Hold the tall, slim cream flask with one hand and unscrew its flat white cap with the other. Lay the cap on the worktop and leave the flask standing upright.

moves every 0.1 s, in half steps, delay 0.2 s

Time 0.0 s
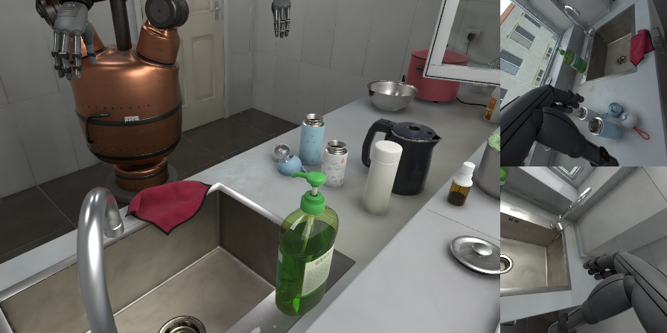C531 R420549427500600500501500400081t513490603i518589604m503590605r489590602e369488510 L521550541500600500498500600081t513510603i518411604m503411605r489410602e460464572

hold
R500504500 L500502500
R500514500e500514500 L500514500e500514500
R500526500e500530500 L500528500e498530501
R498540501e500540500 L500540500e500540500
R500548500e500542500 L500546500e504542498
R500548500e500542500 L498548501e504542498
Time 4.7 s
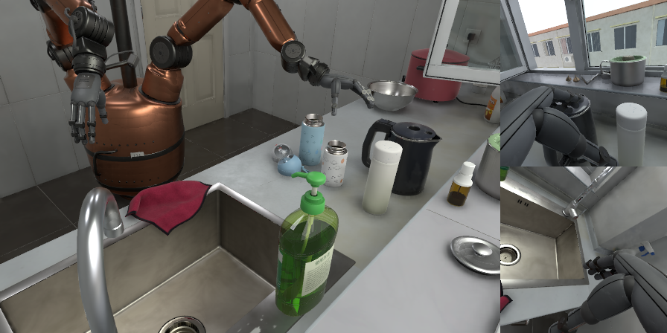C531 R420583427500600500501500400081t513490603i518589604m503590605r489590602e369522510 L568583469527565429404523485081t513510603i518411604m503410605r489410602e489520549

L514524475456474503500
L511530478456474503500
L511532485460476503500
L507532486467480503500
L507536486481488501500
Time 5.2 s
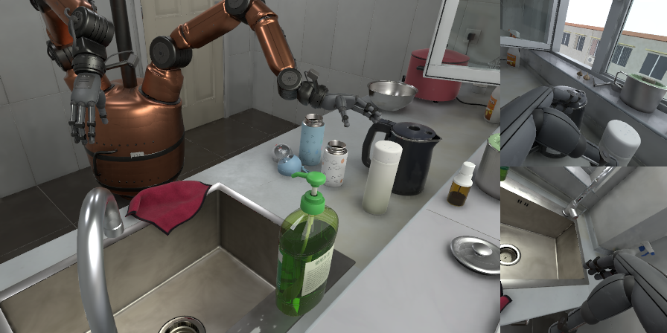C531 R420583427500600500501500400081t513490603i518589604m503590605r489590602e369522510 L573589462545535418411507454081t513510603i518411604m503410605r489410602e497532543

L508540488491494499500
L504526494
L502508499
hold
hold
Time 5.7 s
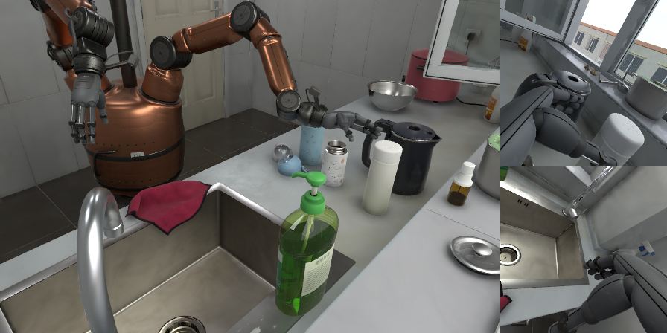C531 R420583426500600500501500400081t513490603i518589604m503590605r489590602e369522510 L575596459552524418415500447081t513510603i518411604m503411605r489410602e501543537

L508502484
L517504467
L523506456
L528508452501502502500
L528510452
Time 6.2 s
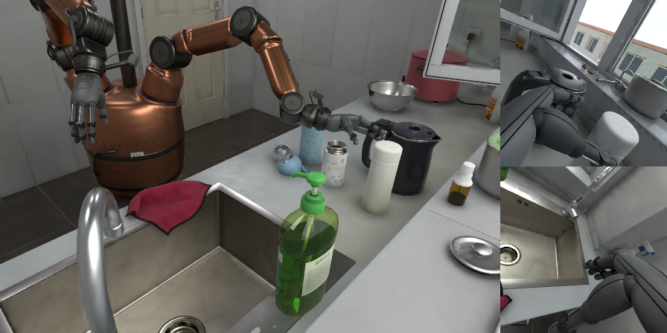C531 R420583427500600500501500400081t513490603i518589604m503590605r489590602e369522510 L577597454552524418415500447081t513510603i518411604m503411605r489410602e501546535

L527512455
L523510460
L518508471
L509504485
hold
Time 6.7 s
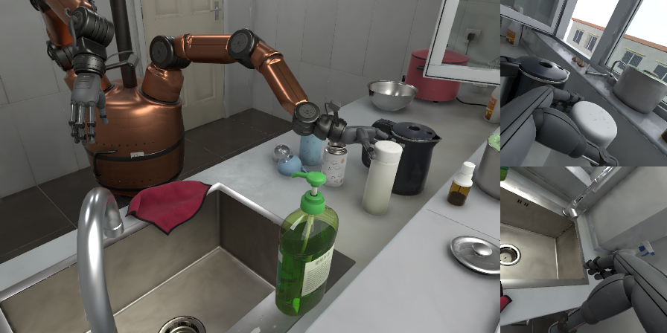C531 R420583427500600500501500400081t513490603i518589604m503590605r489590602e369522510 L585600442551525418415499448081t513510603i518411604m503411605r489410602e500561525

hold
hold
hold
Lt500496501i500505501m500505500r500505500
hold
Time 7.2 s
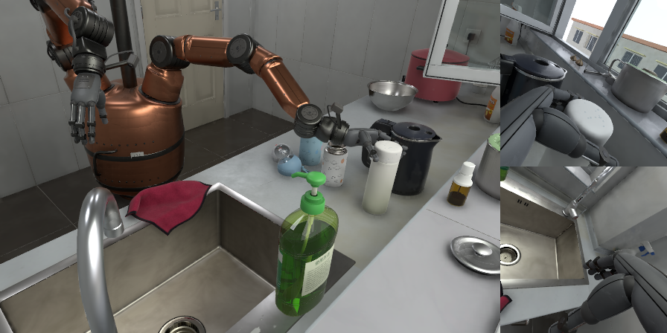C531 R420583427500600500501500400081t513490603i518589604m503590605r489590602e369522510 L585601441551525418415500447081t513510603i518411604m503411605r489410602e499564523

Lt500496501i500506501m500505500r500505500
Lt500494500i500505500m500505500r500505500
Lt500494500i500505500m500505500r500505500
Li500504500m500505500r500505500
Lt500495500i500504500m500505500r500505500
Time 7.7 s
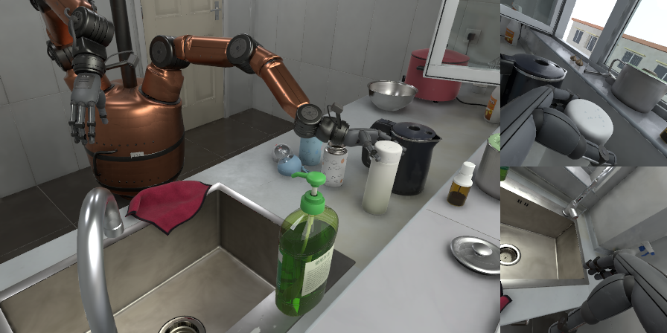C531 R420583427500600500501500400081t513490603i518589604m503590605r489590602e369522510 L585601441551525418415500447072t513503605i518420606m503418605r490418602e499564523

Lt500495500i500504500m500505500r500505500
Lt500495500i500504500m500505500r500505500
Lt500495500i500504500m500505500r500505500
Lt499500500i500504500m500505500r500505500
Lt500499500i500499500m499500500r500501500
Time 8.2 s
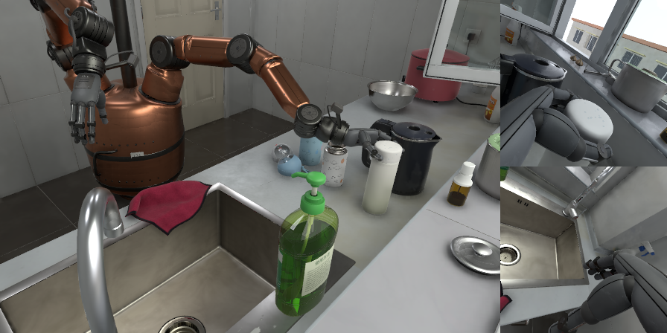C531 R420583427500600500501500400081t513490603i518589604m503590605r489590602e369522510 L585601441551525418415500447058t513497604i518426605m504425605r490425602e499564523

Lt501482500i500507500m500503500r500502500
Lt502465495i500517499m500508499r500504500
Lt503455488i499524496m501513498r500506500
Lt503458488i499525496r500507500
L493494499t502458487i499526495m500515497
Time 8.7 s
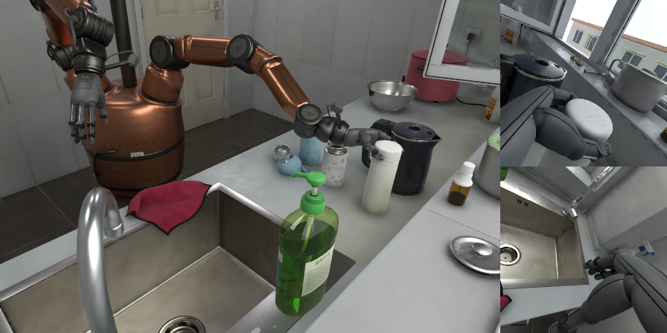C531 R419583427500600500501500400081t513490603i518589604m503590605r489590602e369522510 L585601441551525418415500447053t514493605i518428606m503426605r489426602e499564523

L480486493
L468480485
L461482484
L456490483
L456494483
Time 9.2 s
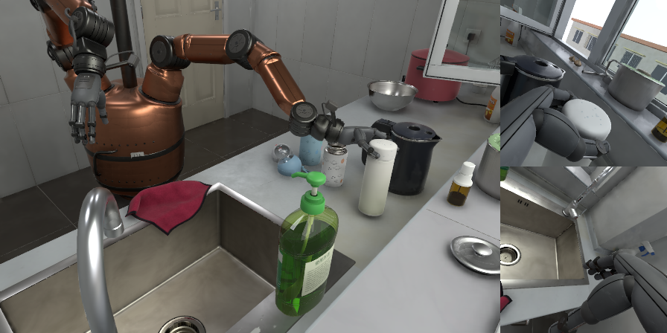C531 R420583427500600500501500400081t513490603i518589604m503590605r489590602e369522510 L580598439551525418415500447052t514492604i517428605m502427605r489426602e498561523

L456500483
L459504484
L464506485
L474512489
L485512495t501459488r501507499
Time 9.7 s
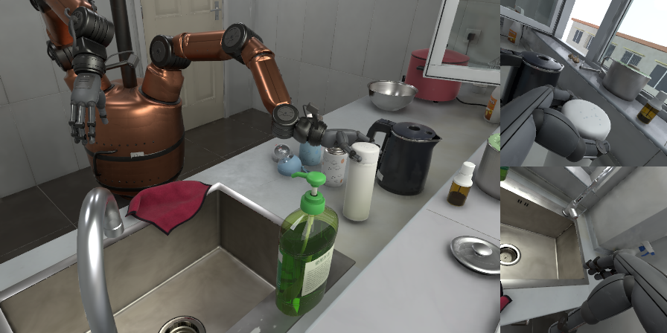C531 R420583427500600500501500400081t513490603i518589604m503590605r489590602e369522510 L569599434551525418415500447052t514492604i517429605m502427605r489426602e495556521

hold
hold
hold
L500498500500500500500
hold
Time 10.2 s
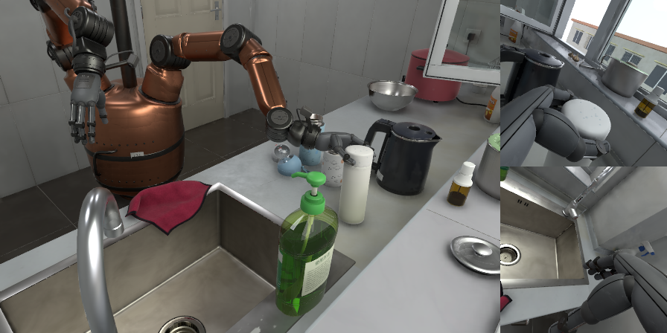C531 R419583427500600500501500400081t513490603i518589604m503590605r489590602e369522510 L566600433551525418415500447051t514492604i517429605m503427605r489426602e495557520

hold
hold
hold
Lt500459488i500524496m502515498r501508500
hold
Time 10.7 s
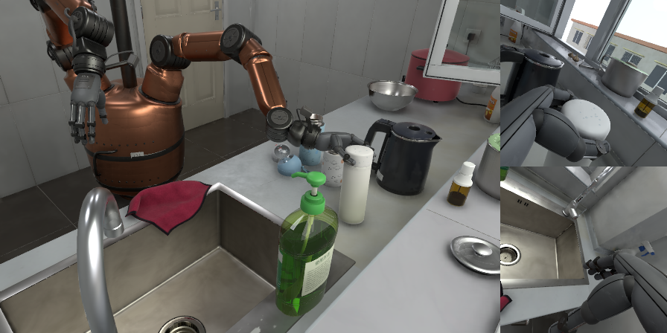C531 R420583427500600500501500400081t513490603i518589604m503590605r489590602e369522510 L566600433551525418415500447051t514492604i517429605m502427605r489426602e495557520

hold
Lt500461489i500523496m501514498r501507500
L500502500500498500500t499480497i500511499m500507499r500504500
L498504501t500501500i499500500m499500500r499500500
L498504501502498499500t500502500i499497500m500498500r500498500
